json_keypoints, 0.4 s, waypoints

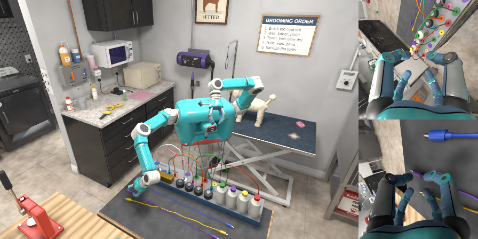R 446 -554 955, -43 -51 -75, 88 -5 -47, 32, tips 0 -22 123, 23 0 123, 0 23 123, -22 0 123. L 412 -58 1334, 59 -11 -80, -69 -58 -43, 44, tips 0 28 123, 29 0 123, 0 -29 123, -28 0 123. Base. Camera 1383 -461 1923, -86 17 -48, 20 98 -1
{"right": {"points": [498.0, -493.3, 1044.4, 423.3, -552.5, 967.0, 469.0, -555.4, 942.5], "thumb": [0.0, -22.5, 123.3], "index": [22.9, 0.0, 123.0], "middle": [0.0, 22.8, 123.2], "ring": [-22.4, 0.0, 123.4]}, "left": {"points": [340.8, -44.5, 1429.8, 389.7, -76.9, 1320.2, 434.4, -39.7, 1348.2], "thumb": [0.0, 28.5, 122.9], "index": [28.6, 0.0, 122.7], "middle": [0.0, -29.4, 122.9], "ring": [-28.5, 0.0, 123.3]}, "base": [0.0, 0.0, 0.000]}

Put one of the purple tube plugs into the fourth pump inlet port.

{"right": {"points": [478.0, -520.8, 1015.5, 402.2, -578.8, 938.3, 447.9, -582.3, 913.7], "index": [23.5, 0.0, 123.0], "middle": [0.0, 22.5, 123.0], "ring": [-22.4, 0.0, 123.6]}, "left": {"points": [340.6, -44.9, 1429.8, 389.5, -77.3, 1320.2, 434.3, -40.0, 1348.3], "thumb": [0.0, 28.6, 122.8], "index": [29.4, 0.0, 122.7], "middle": [0.0, -29.3, 122.8], "ring": [-28.6, 0.0, 123.3]}}
